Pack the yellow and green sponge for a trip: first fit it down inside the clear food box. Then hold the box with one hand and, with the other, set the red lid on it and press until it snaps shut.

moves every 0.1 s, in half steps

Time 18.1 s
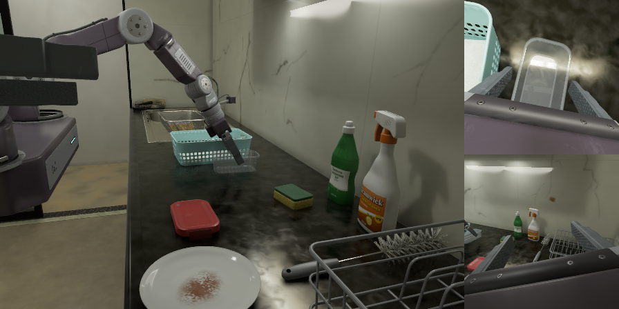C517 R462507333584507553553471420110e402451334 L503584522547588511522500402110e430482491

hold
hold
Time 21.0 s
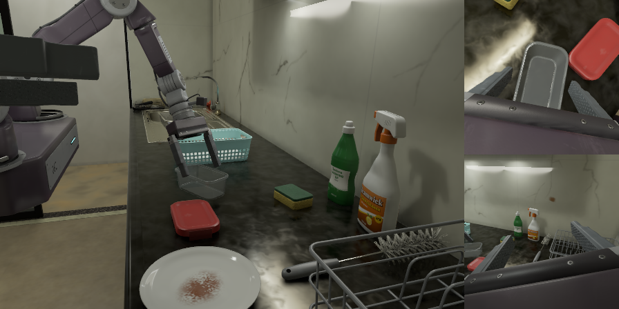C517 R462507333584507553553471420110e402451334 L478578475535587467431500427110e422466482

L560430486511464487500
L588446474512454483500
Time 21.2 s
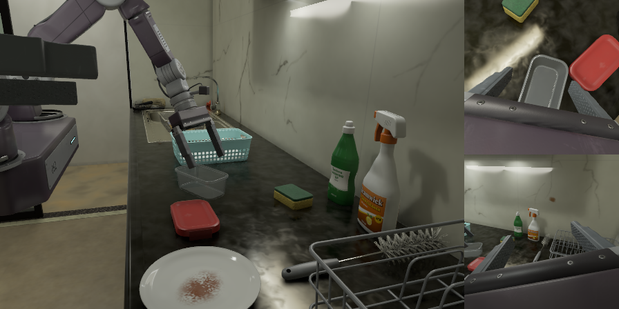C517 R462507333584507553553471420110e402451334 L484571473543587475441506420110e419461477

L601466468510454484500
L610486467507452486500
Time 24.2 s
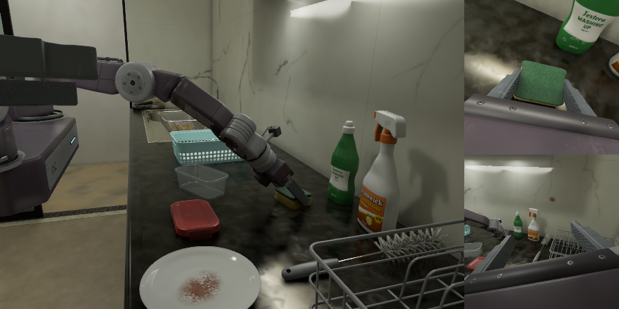C517 R462507333584507553553471420110e402451334 L542592460560573533548500412076e444515447

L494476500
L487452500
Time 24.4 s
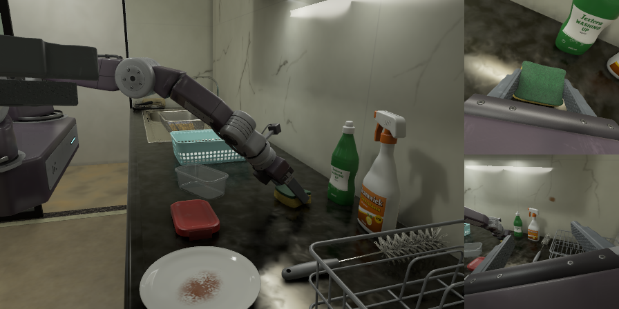C517 R462507333584507553553471420110e402451334 L542589460560573533548500412076e444513447

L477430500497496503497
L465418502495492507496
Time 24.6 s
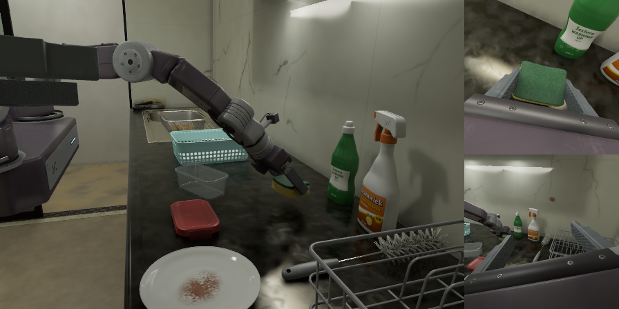C517 R462507333584507553553471420110e402451334 L539582460559574533549500413083e444504447

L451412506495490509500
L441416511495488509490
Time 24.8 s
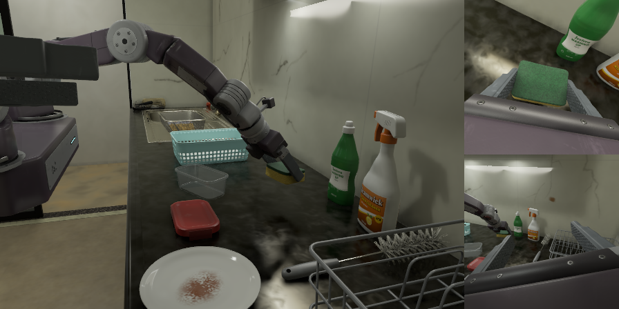C517 R462507333584507553553471420110e402451334 L534573460555576533552499415089e442494447

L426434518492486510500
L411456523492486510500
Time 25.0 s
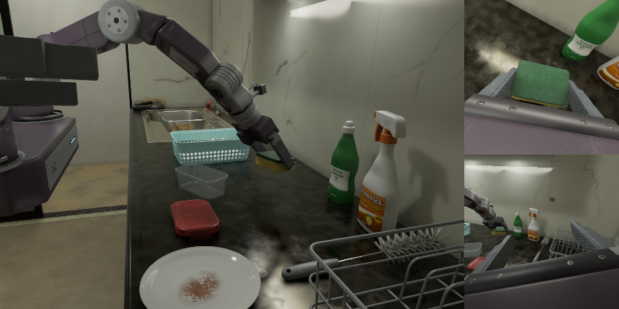C517 R462507333584507553553471420110e402451334 L529568461553578534555499417092e438484448

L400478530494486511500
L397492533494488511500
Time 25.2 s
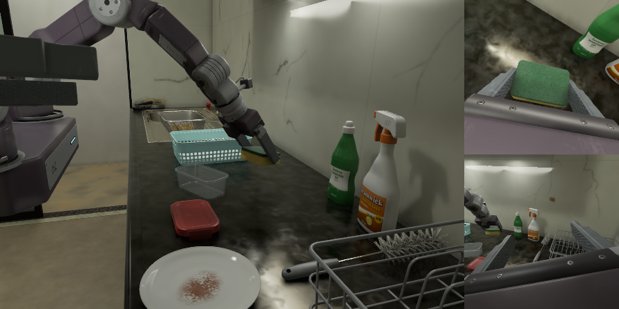C517 R462507333584507553553471420110e402451334 L516565465548581534560499420094e433475450

L395500537494488511500
L396502535492486510500
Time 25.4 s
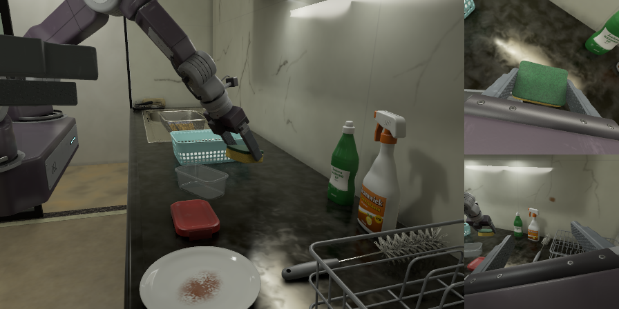C517 R462507333584507553553471420110e402451334 L508565468545583534562499421086e429468452

L396502535492486510500
L396504535493486512497
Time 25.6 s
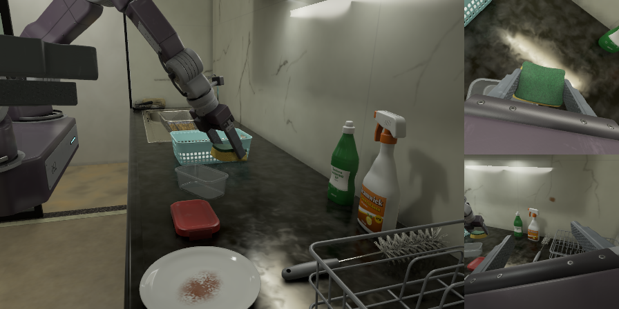C517 R462507333584507553553471420110e402451334 L495565472540585533566498425076e424463453

L402512531494488511500
L413520528494488511500
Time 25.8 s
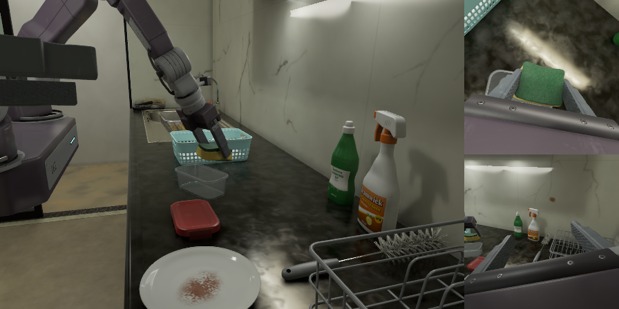C517 R462507333584507553553471420110e402451334 L486566475536587533569499428075e420459455

L435528521495490509500
L457530514
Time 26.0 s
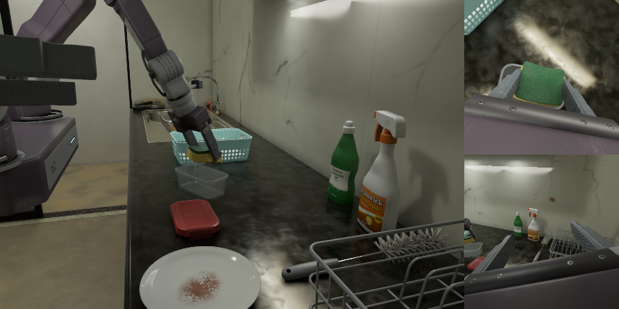C517 R462507333584507553553471420110e402451334 L480569477533589533572499430075e419458456

L478520507499496504500
L490508503
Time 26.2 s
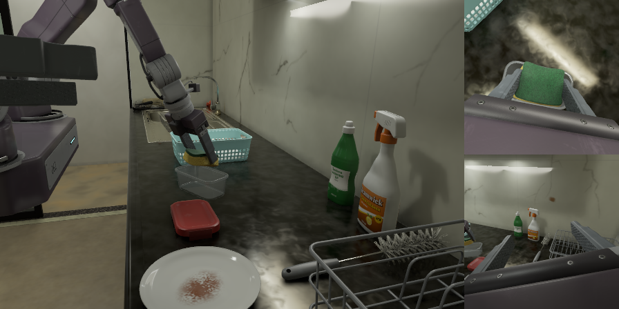C517 R462507333584507553553471420110e402451334 L478571477531589533572500431075e419458457

hold
hold
hold
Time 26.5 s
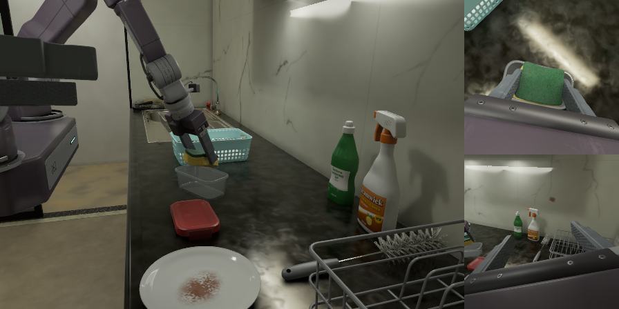C517 R462507333584507553553471420110e402451334 L478571477531589533572500431075e419459457

L499520502
L499542502
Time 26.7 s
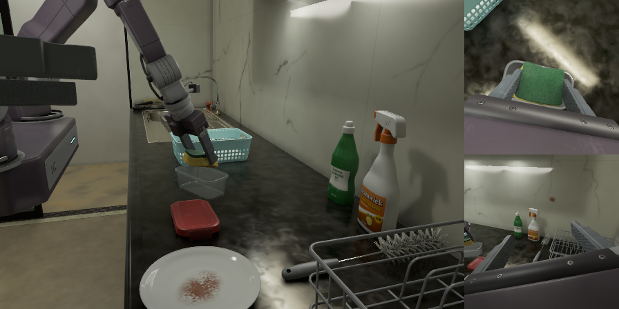C517 R462507333584507553553471420110e402451334 L478572477531589533573500431075e420459457

L499558502
L499560502
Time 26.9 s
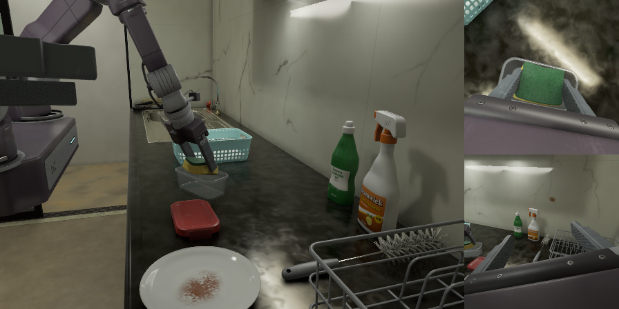C517 R462507333584507553553471420110e402451334 L478578477531589533573500431075e424463456

L499554502
L499544502
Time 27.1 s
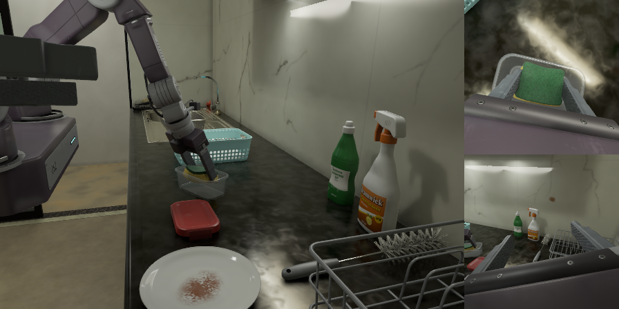C517 R462507333584507553553471420110e402451334 L478584477531589533573500431075e428467456

L497536501
L497530501500500500526
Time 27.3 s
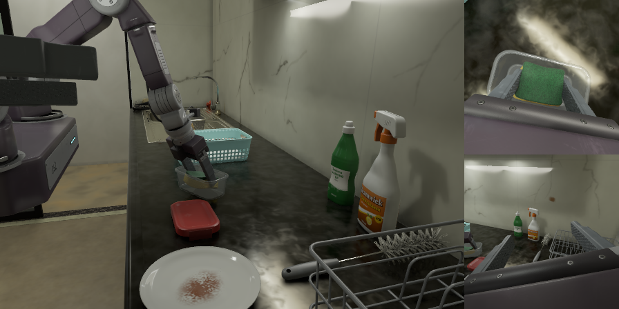C517 R462507333584507553553471420110e402451334 L478588477531589533573500431075e430470456

L499518502
hold
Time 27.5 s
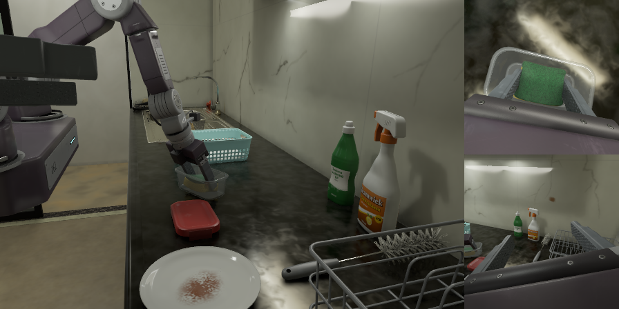C517 R462507333584507553553471420110e402451334 L478591477531589533573501431081e432472456

hold
L499500502
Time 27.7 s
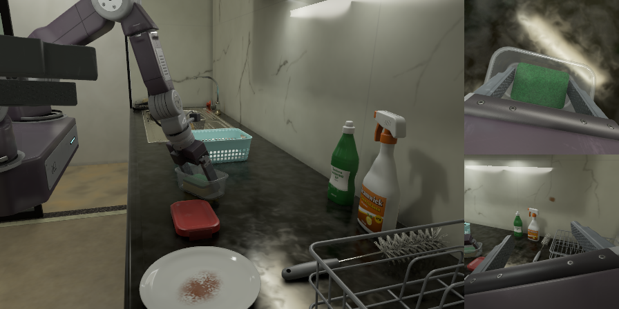C517 R462507333584507553553471420110e402451334 L478591477531589533573500431101e432472456

hold
hold
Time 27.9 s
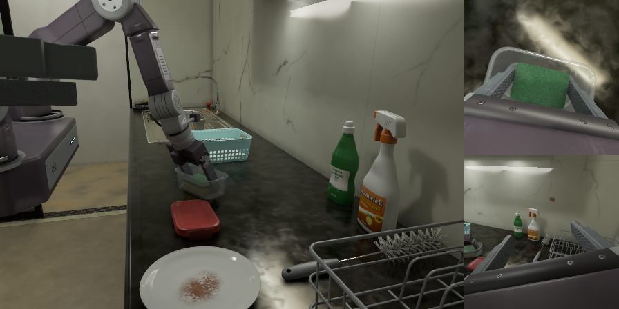C517 R462507333584507553553471420110e402451334 L478591477531589533573500431101e432472456

R503512527505496508500 L499472502
R509530552512492519500 L499444502
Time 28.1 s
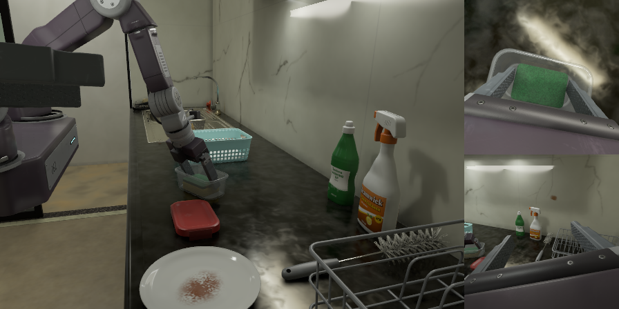C517 R463509336583509555555476420110e402451334 L478587477531589533573500431101e431470456

R511544576513488528500 L499424502
R512552590509482533500 L497422503500504500500
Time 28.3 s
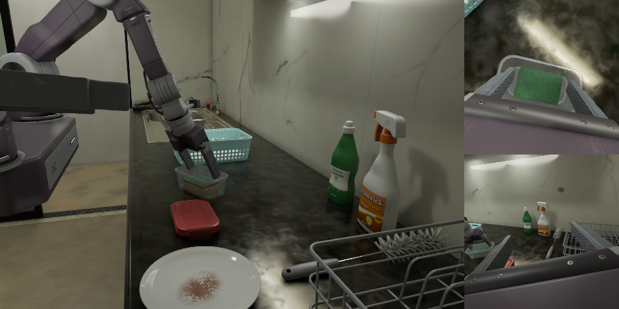C517 R464514344579514559561486422110e404450336 L478579477531589533572500431101e426465456

R512556598503474533500 L495436502496520501500
R512560598497466533500 L493454502491536501500
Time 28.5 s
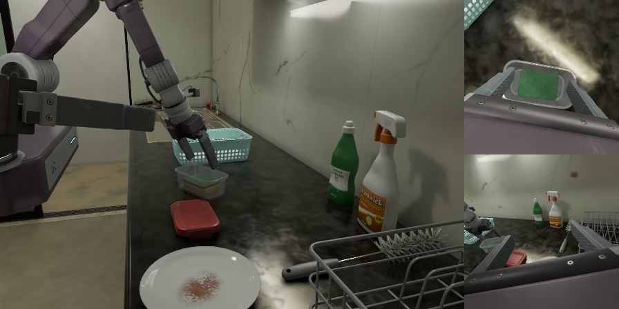C517 R466520354571522567570494429110e408450338 L477573477534590528566499425101e421460458

R509560599488460532500 L492466504490550498500
R509560599481456529500 L489472507491558497509
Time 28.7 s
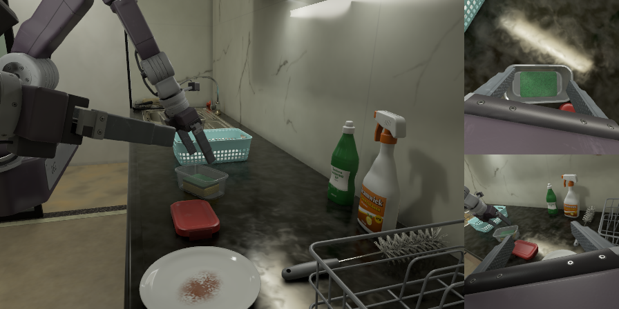C517 R467527364557533576580500440110e413449340 L477569477539590518550496414101e416456461

R508560596477452523500 L481482510489560496500
R507560594474450520500 L478490513489560494500
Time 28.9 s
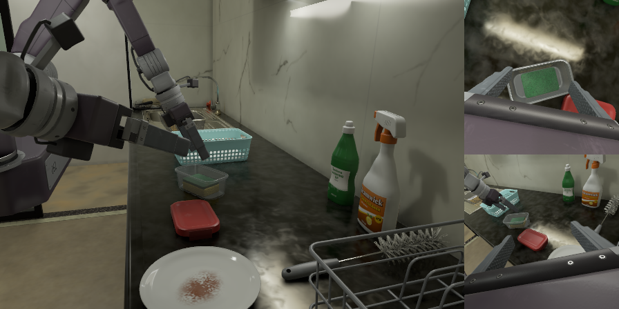C517 R468533374540543581589502455110e419449343 L475568478543590506530491405110e412453466

R505560591471450515500 L477500515489560490500
R508558590469452510500 L477510517488558485500
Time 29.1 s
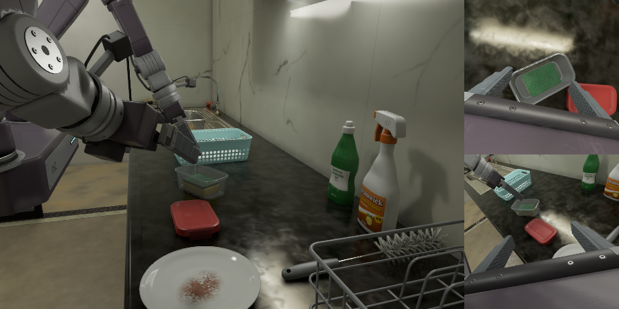C517 R469540383522553582596504472110e425450347 L473568480547588492509487401110e410453472

R510558591468454506500 L479516518488556481500
R511558589470456502500 L479518516489556477500
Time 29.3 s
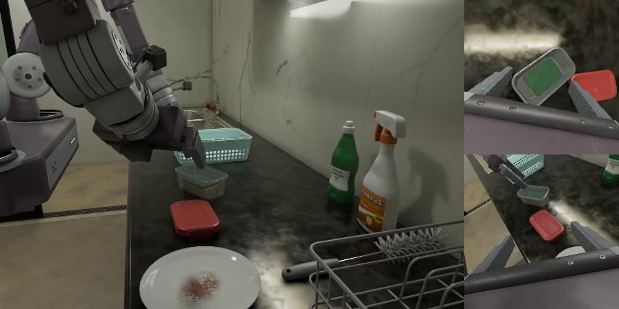C517 R470546393507562578599503488110e430451353 L471570482550584479488483402110e411455479

R511558587470460500500 L480518514487552470500
R514558586472462496500 L480516514487548466500
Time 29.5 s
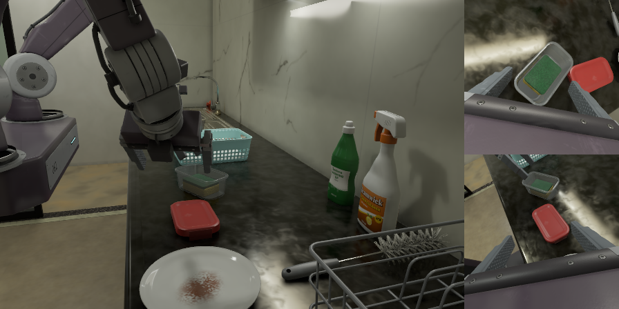C517 R471551399499568573600503499110e436452359 L469571483553579469473481406110e411460488

R516556585473466492500 L483512513489544460500
R516556585476470489500 L483510513490540456500
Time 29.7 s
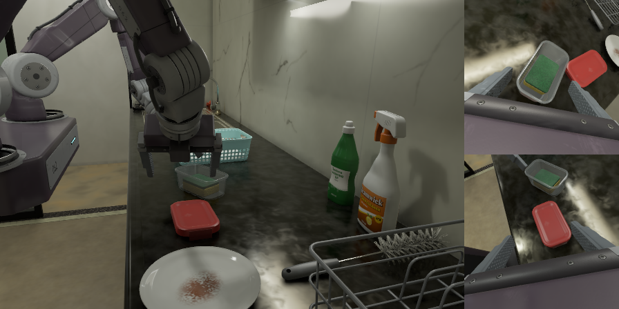C517 R473558410490577563599502514110e441455366 L467573485558567454451483414110e412466497

R517558583477474487500 L483508511491536454500
R518560579479478488500 L485506512493530455500
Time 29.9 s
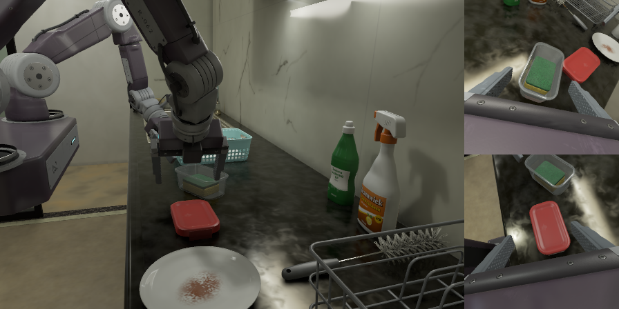C517 R475565419487582555597500523110e444457374 L465574486562555444439490422110e411474506

R515568565480486491500 L488504509496522463500
R509574546483492494500 L492504505499514472500
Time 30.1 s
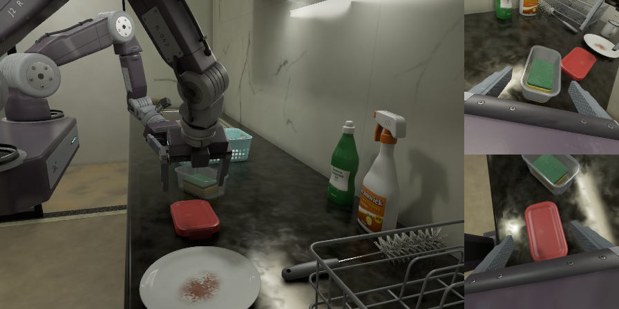C517 R476572426487586549596499528110e448461381 L464575487564547439432497426110e410481512

R505566523486498497500 L496500499499508485500
R502552507490502498500 L499498497
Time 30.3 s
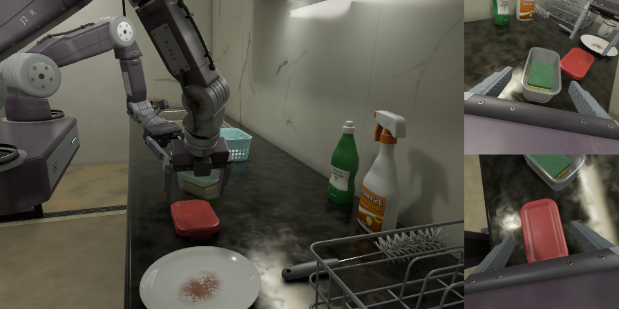C517 R477579428486589544596500528110e451466385 L464575488565544438431500428110e409484514

R500528500494502498500
L497498497
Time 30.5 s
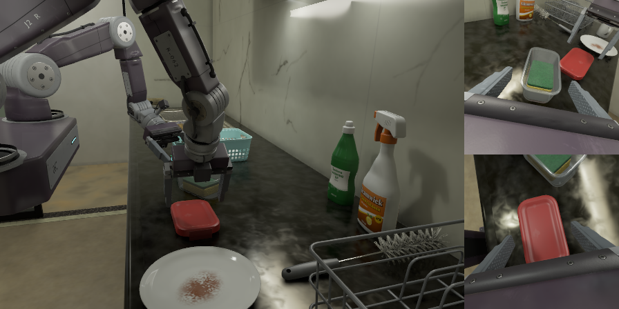C517 R477582428487589543596500528110e452468387 L464575488565544438431500428110e409484514

hold
hold
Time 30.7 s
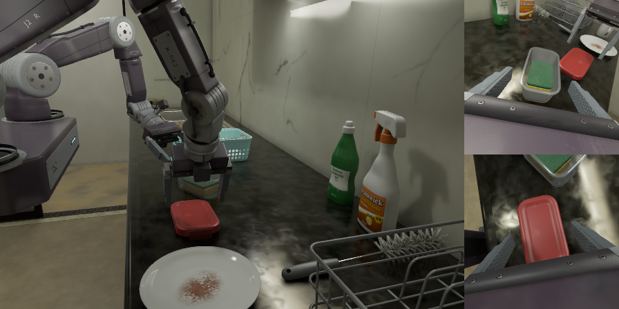C517 R477581428487589543596500528110e452467387 L464575487565544438431500428110e409484514

hold
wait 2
R499498497 L501498496
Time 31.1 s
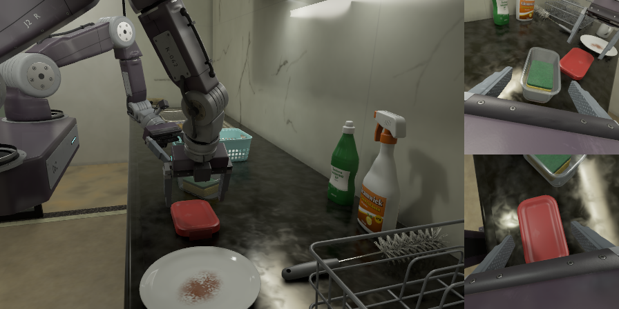C517 R477581428487589543596500528110e452467387 L464575487565544438431500428110e409484514

hold
R499498496 L499498496
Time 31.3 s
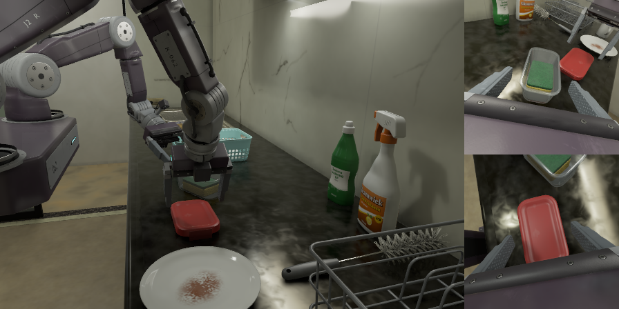C517 R477581428487589543596500528110e452467387 L464575487565544438431500428110e410484514

hold
R499498497
hold
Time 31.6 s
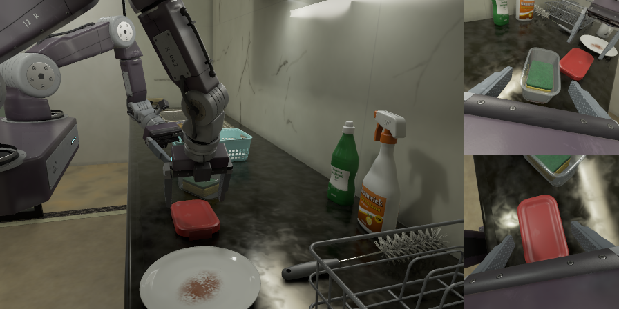C517 R477581428487589543596500528110e452467387 L464575487565544438431500428110e410484514

R497508501 L499512496
R496526505 L502538494
